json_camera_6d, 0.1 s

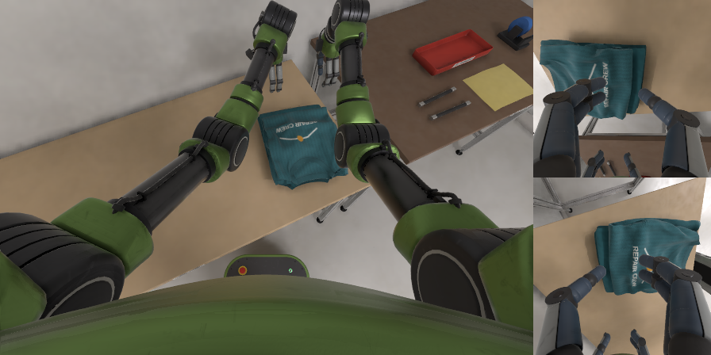R 201 -353 828, 4 52 85, 26 82 -51, 45, tips 0 -32 145, 12 31 146, -12 31 147. L 23 -329 817, 2 52 85, -16 -84 52, 45, tips 0 32 145, 12 -30 146, -12 -31 147. Base. Head 0 66. Camera 877, 0 -40 -92
{"right": {"position": [0.201, -0.353, 0.828], "rotation": [0.965, -0.242, 0.105, 0.261, 0.818, -0.513], "gripper": 0.045, "thumb": [0.000, -0.032, 0.145], "index": [0.012, 0.031, 0.146], "middle": [-0.012, 0.031, 0.147]}, "left": {"position": [0.023, -0.329, 0.817], "rotation": [-0.986, 0.151, -0.067, -0.164, -0.840, 0.517], "gripper": 0.045, "thumb": [0.000, 0.032, 0.145], "index": [0.012, -0.030, 0.146], "middle": [-0.012, -0.031, 0.147]}, "base": [0.000, 0.000, 0.000], "head": [0.001, 1.152]}

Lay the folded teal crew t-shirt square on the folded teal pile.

{"right": {"position": [0.201, -0.341, 0.857], "rotation": [0.965, -0.242, 0.105, 0.261, 0.817, -0.514], "gripper": 0.045, "thumb": [0.000, -0.032, 0.145], "index": [0.012, 0.031, 0.146], "middle": [-0.012, 0.030, 0.147]}, "left": {"position": [0.023, -0.316, 0.846], "rotation": [-0.986, 0.151, -0.067, -0.164, -0.840, 0.517], "gripper": 0.046, "thumb": [0.000, 0.032, 0.145], "index": [0.012, -0.031, 0.146], "middle": [-0.012, -0.031, 0.147]}, "base": [0.000, 0.000, 0.000], "head": [0.002, 1.153]}
